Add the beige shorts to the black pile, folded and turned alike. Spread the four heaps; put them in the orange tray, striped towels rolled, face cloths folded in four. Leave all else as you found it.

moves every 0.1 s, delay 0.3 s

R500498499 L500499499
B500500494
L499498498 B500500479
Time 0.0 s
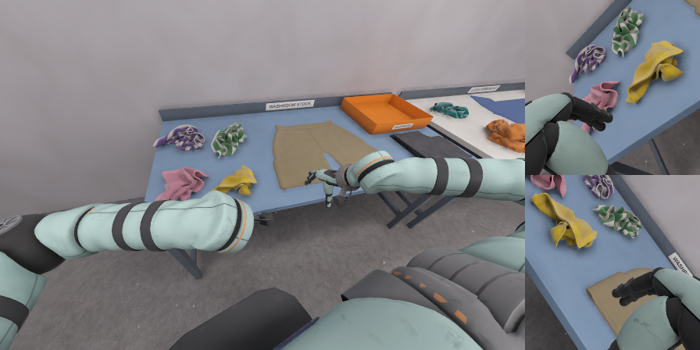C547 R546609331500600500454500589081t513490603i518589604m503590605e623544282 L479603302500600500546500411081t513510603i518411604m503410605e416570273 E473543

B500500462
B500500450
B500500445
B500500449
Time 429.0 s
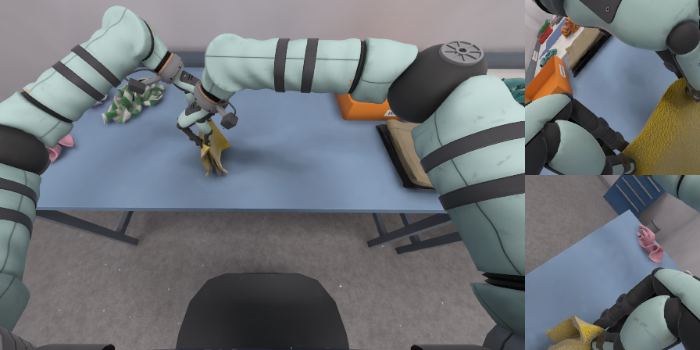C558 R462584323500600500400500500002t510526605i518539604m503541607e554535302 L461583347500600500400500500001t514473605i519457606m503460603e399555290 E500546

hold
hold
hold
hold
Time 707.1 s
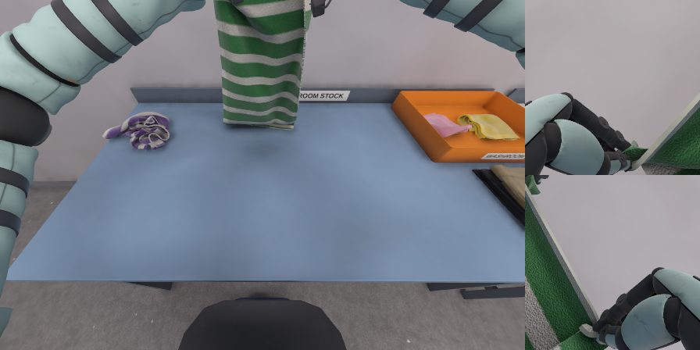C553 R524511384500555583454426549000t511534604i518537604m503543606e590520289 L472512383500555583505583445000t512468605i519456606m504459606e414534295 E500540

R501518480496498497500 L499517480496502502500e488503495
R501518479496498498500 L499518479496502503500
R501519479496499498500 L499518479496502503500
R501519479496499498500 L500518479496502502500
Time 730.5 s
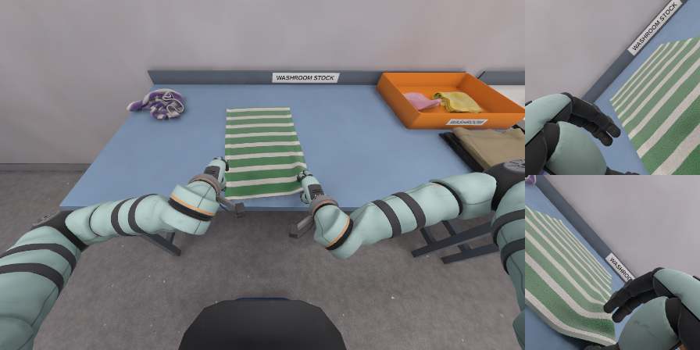C553 R529613321495586550492450586037t513515604i518564605m503564605e602561287 L473600321500593538501538407040t513487605i517434605m504434605e401589278 E500540

R502502505t500499501
R502501507t499497501
R502501508
R502500508t499495501
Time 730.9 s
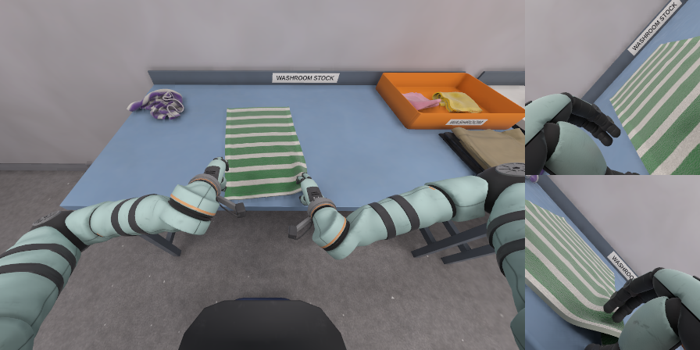C553 R529616322495587550492450586035t513517604i518564605m503564605e602563287 L473600321500593538501538407040t513487605i517434605m504434605e401589278 E500540

R503500507t499494501
R507501505
R511501503t498494501e505493497
R513501501e506493496
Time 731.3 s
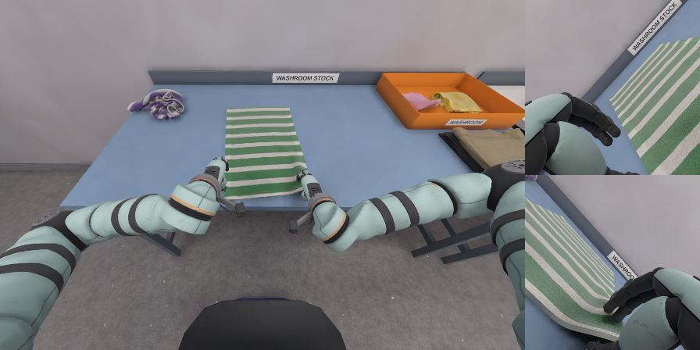C553 R529616325495587550492450586034t513518604i518564605m503564605e602561287 L473600321500593538501538407040t513487605i517434605m504434605e401589278 E500540

R514501500t496492500e508494494
R514501500t495491500
R514501501t494490500
R514501500
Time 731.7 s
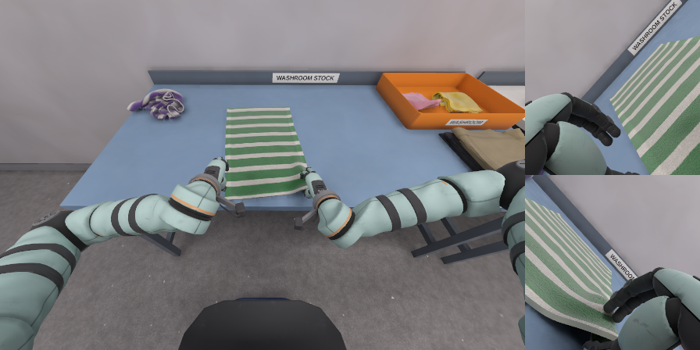C553 R533616326495587550492450586034t515518605i518564605m503564605e605558285 L473600321500593538501538407040t513487605i517434605m504434605e401589278 E500540

R514501500t494490500
R514501501
R513501500
R511497499t495490500
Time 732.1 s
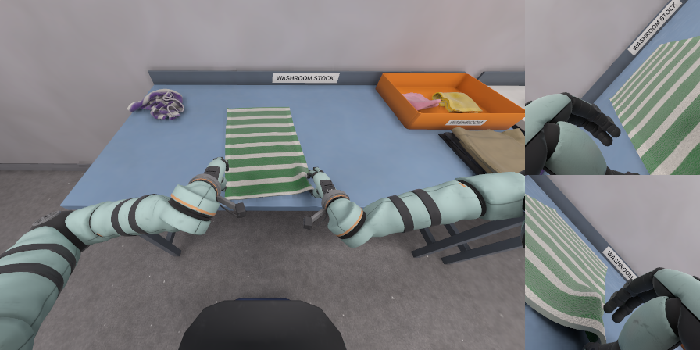C553 R539616327495587550492450586035t514517604i518564605m503564605e609556282 L473600321500593538501538407040t513487605i517434605m504434605e401589278 E500540

R509492499e505489496
R507488498
R506485498500501499500t501501500
R503484498496501499500t503506500
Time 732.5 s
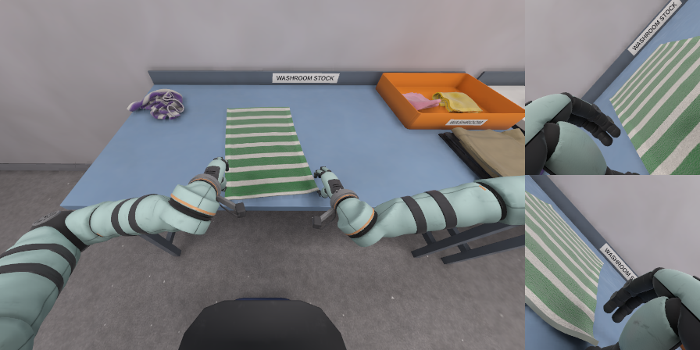C553 R544616327495587550492450586039t511513604i518564605m503564605e613553279 L473600321500593538501538407040t513487605i517434605m504434605e401589278 E500540

R499485497491500499500t504507500
R497485496489500499500t503506500
R496485496488500499500
R497485496488500499500
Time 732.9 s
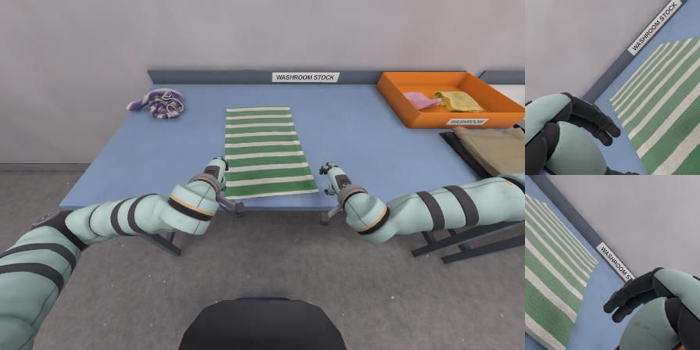C553 R546610326496588547492452588043t510509604i518564605m503564605e615547276 L473600321500593538501538407040t513487605i517434605m504434605e401589278 E500540

R497486496490500499500e496479500
R498490497494500499500
hold
hold
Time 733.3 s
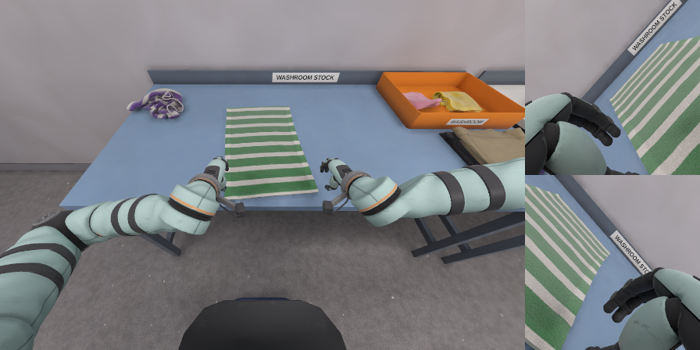C553 R545605324497595531492469595037t513514604i518564605m503564605e615538275 L473600321500593538501538407040t513487605i517434605m504434605e401589278 E500540

hold
R491502501496500500500t500502500i500498500m500498500 L505502500494499500500t500497500i500502500m500503500
R483504503493499500500t500504500i500496500m500495500 L510506501489498500500t500494500i500505500m500505500
R481505504492499499500t500504500i500496500 L511508501488497499500
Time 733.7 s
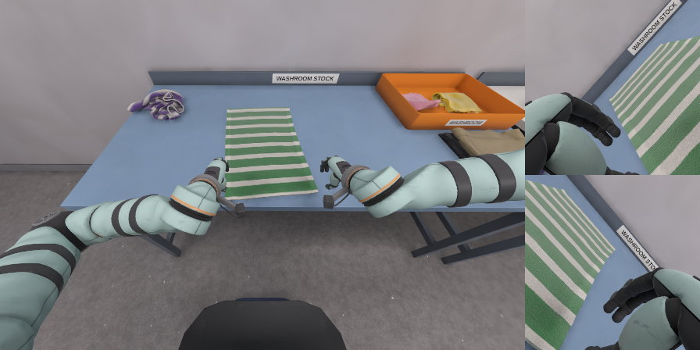C553 R545603324498597526491474596037t513514604i518564605m503564605e614535276 L473601321500593538501538407040t513487605i517434605m504434605e401589278 E500540

R481506503492500499500t500501500i500499500m500499500 L511508501488497499500t500495500i500504500m500505500
R481505502492500499500t501509498i500495499m500498499 L511507501488497499500t500497499m500501500
R481505503492500499500t500501500i500499500m500499500 L511508501488497499500t501487497i500508499m500504499
R481505503491499500500t500505500i500497500m500498500 L511508501488497500500t500498500i500501500m500501500
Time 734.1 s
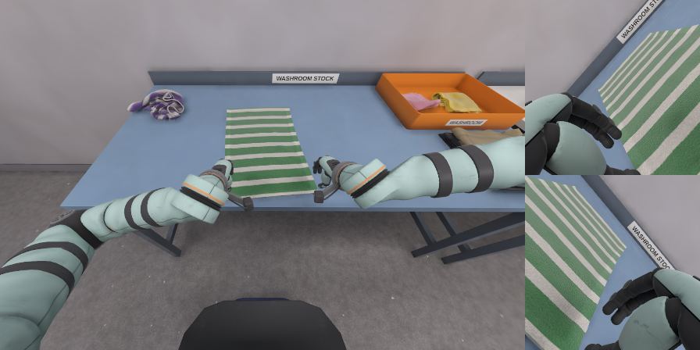C553 R539605325498598517491483598031t513517604i518561605m504560605e609535281 L476604322499597525504525403032t513483605i517438605m504438605e407591280 E500540

R482506502492499500500t501512497i500492498m500495499 L510508500489497500500t501491498i500505499m500504499
R489509501496500499500t500501500i500499500m500499500e487502510 L506510500493498499500t499506502i501498501m499499501
R496511500499500500500t500496501i500502501m500501501e493505506 L502511499t500505501
R500512499t499492502m500503501 L500512498
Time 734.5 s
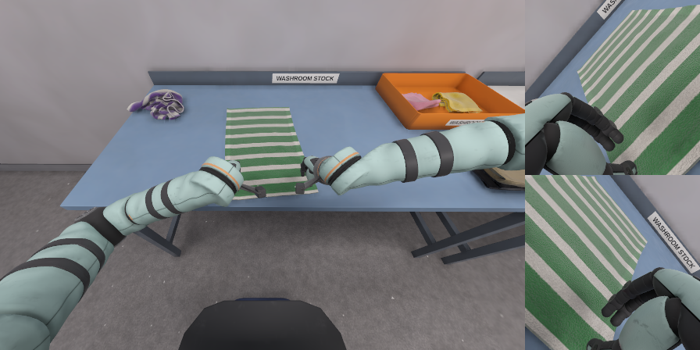C553 R531609326500600504490496599025t513521604i518559605m504559605e601535288 L481608322499600506508506401019t513474603i517444605m504442605e415593283 E500540

R500512499 L500512498t500503500i500499500
R500510499 L500509499
R500507499 L500507499
R500506499 L499506499
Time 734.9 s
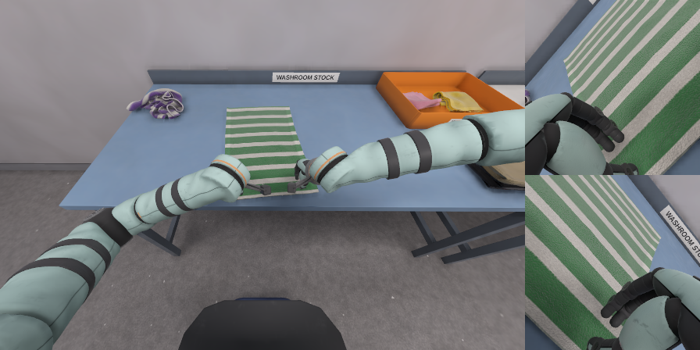C553 R528613327500600500490500599024t513522604i518558605m504558605e597536290 L483613322500600500510500401025t513479605i518442606m503441606e417595282 E500540

R500505499 L499505499
R500502498 L500502499
R500501498
Lm501500500
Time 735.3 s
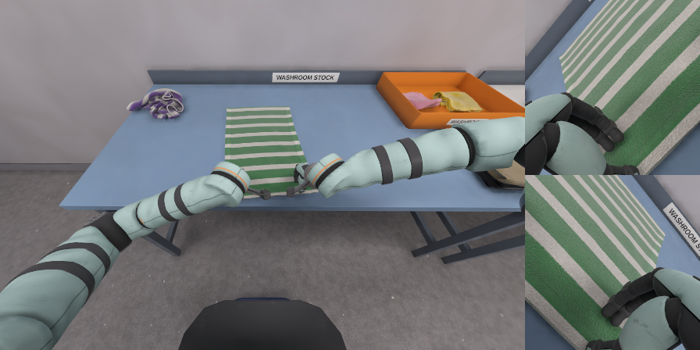C553 R528618327500600500490500599026t513520605i518559606m504559605e596539291 L483617322500600500510500401026t513480604i518442605m503441606e416597280 E500540

hold
Rt500503500i500496500m500498500 Lt500498500i500503500m500503500
Rt500505500i500494500m500495500 Lt500496500i500505500m500505500
hold
Rt500505500i500494500m500495500 Lt500496500i500505500m500505500
Rt500504500i500494500m500495500 L500500499t500496500i500505500m500505500
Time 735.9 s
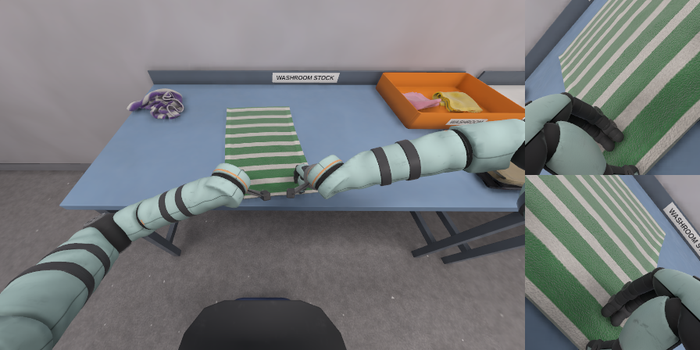C553 R528618327500600500490500599026t513521604i518559606m504559605e596540291 L483618322500600500510500401026t513480604i518442605m504441605e416597280 E500540

Rt500504500i500494500 Li500505500m500505500
Rt500505500i500493499m500496500 Lt500496500i500505500m500505500
Rt500505500i500493499m500496500 Lt500495500i500506500m500505500
Rt500506500i500493500m500496501 Li500506500m500505500
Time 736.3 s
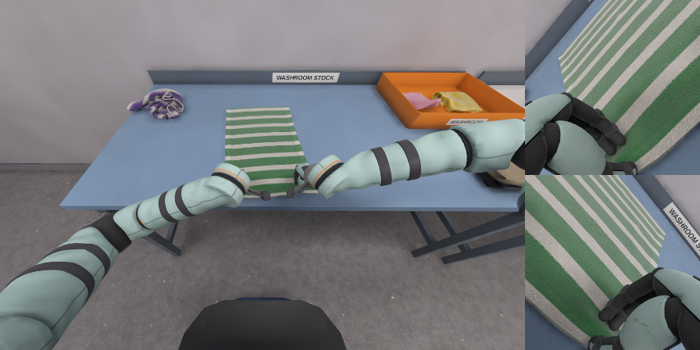C553 R528618327500600500490500599015t513525605i518552606m504553605e596540291 L483618322500600501510500401016t513476604i518447605m503447605e416597280 E500540

Rt500506500i500494500m500496501 Lt500495500i500507500m500505500
Rt500507499i500494499m500496500 Lt500494500i500507499m500505500
Rt500503499i500493498m500495500 Lt500494500i500507498m500505500
Ri499497499m500495500 Lt500492499i500505498m500506499
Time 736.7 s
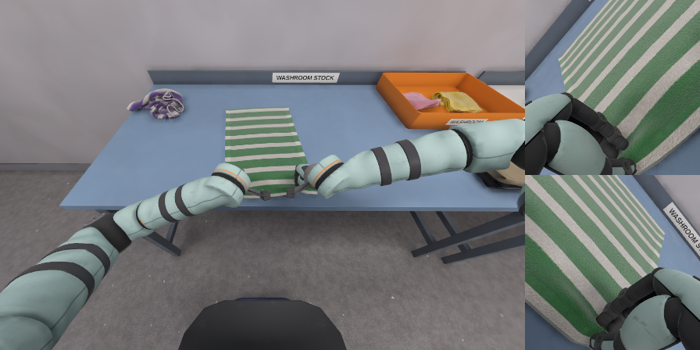C553 R528618327500600500490500599006t513528605i518546606m504548605e596540291 L483618322500600501510501401008t513473605i518452606m503452605e416597280 E500540

Ri499497499m500495500 Lt500497499i499503499m500506499
Rt500505499i499496499 Lt500488496i499506498m500503498
Rt502520493i499487494m500496497 Lt502473488i498515493m501508495
Rt504534484i497478489m501492494 Lt505460479i497524487m501512493
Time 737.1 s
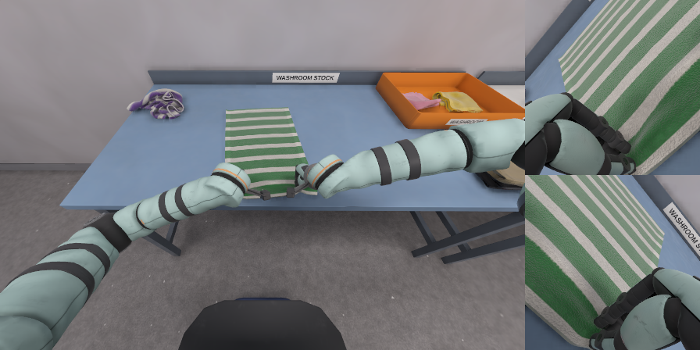C553 R528618327500600500490500599003t512528606i519543606m504543606e596540291 L483618322500600500510500401002t513471606i519457606m503456606e416597280 E500540

Rt506543475i495474484m501488492 Lt506458475i497526485m501514492
Ri493477485
Ri494476485 Li498520487
Ri495475484
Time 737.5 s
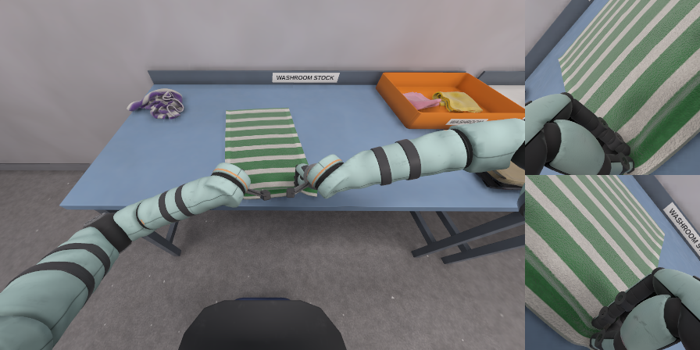C553 R528618327500600500490500599000t513529605i521539605m504541605e596540291 L483618322500600500510500401000t513470605i517459605m504458605e416597280 E500540

Lt507462476m501514492
Rt507541475
Ri495474483m501487492
Li497520487m502515492
hold
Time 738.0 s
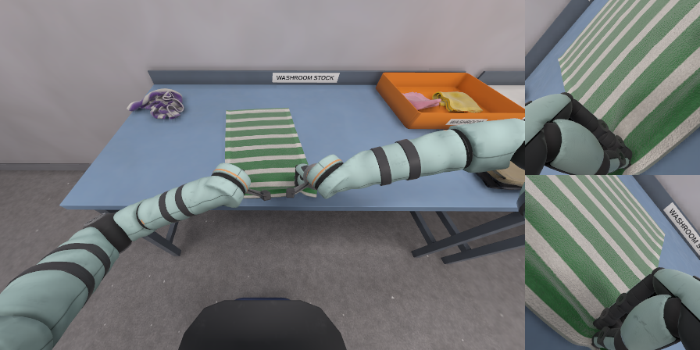C553 R528618327499600500490500599000t511530605i519540605m504541605e596540292 L483618322500600500510500401000t512465604i517464603m504458605e416597280 E500540

hold
hold
Li497521486m502516490
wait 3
R501496501498500499500 L499495501498500500500
R501491503496500499500 L499489503496500500500
R500487503496500499500 L499486503495500500500
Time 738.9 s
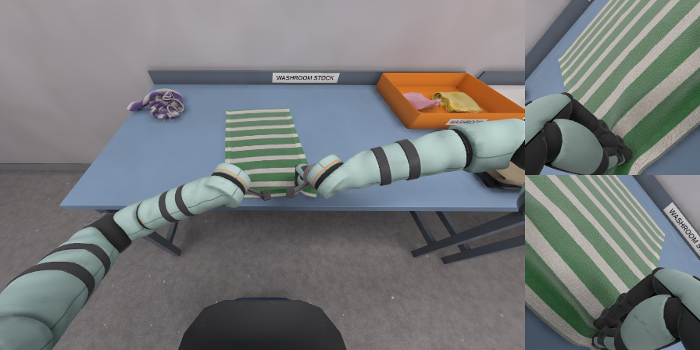C553 R528618327499600500490500599000t511530605i518540605m504541605e596540292 L483618322500600500510500401000t511462603i517464603m503457606e416597280 E500540

R500485503495500499500 L499485502495500499500
R500488505491500499500 L499488504492500499500
R500491507487500499500 L499491508487500499500
R499493509485500498500 L499493510485500499500
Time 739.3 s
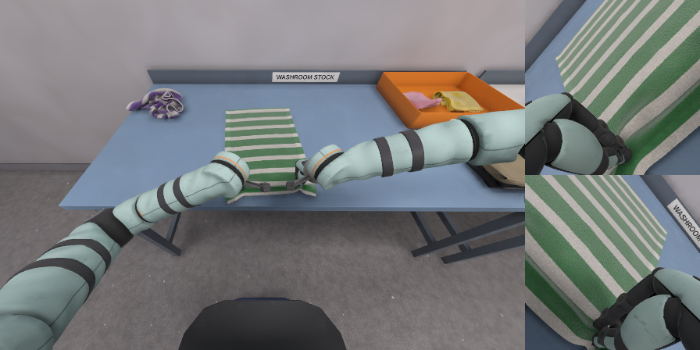C553 R528614327501600495490505599000t511530605i518540605m504541605e596537291 L483614323501600494510494401000t511461603i517464603m503457606e417595282 E500540

R499493510485500498500 L498493510485500499500
R499493510485500499500 L498493509485500498500
R499493509485500499500 L498493509485500498500
R500496509486500498500 L498495508486500498500
